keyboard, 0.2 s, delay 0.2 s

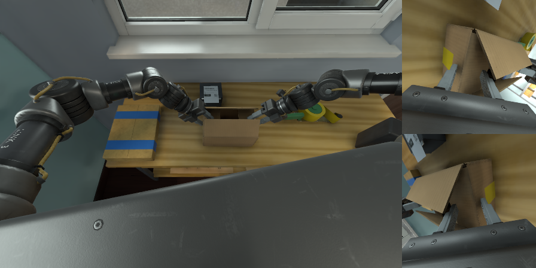R 240 583 368, -61 79 1, 79 61 0, 51. L 22 584 369, 61 79 0, 79 -61 -1, 51. Base. Camera 691, 0 89 46, 100 0 0

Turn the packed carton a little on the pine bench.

R> a2 w14 q7 x1 L> d2 f1 s14 q7 x1
